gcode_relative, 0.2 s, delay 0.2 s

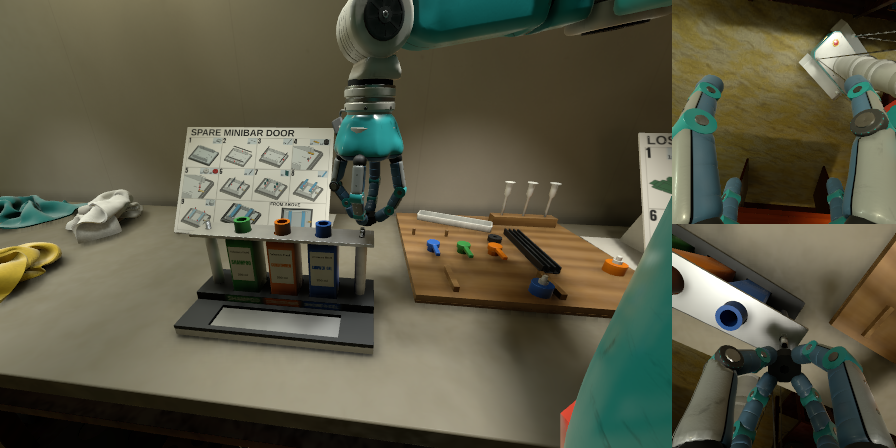R 353 -343 978, -1 -1 -100, -92 -38 1, 23, tips 0 -18 123, 18 0 123, 0 19 122, -18 0 123. L 347 300 1223, 0 0 -100, 0 -100 0, 126, tips 0 73 123, 73 0 123, 0 -73 123, -73 0 123. Base. Head -46 23. Camera 141 -66 1107, 64 -66 -39, -72 -70 0

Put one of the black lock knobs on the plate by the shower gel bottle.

T1 G91 G1 X3.0 Y-1.1 Z-1.7 A0.0 B0.0 C0.0 S8.0
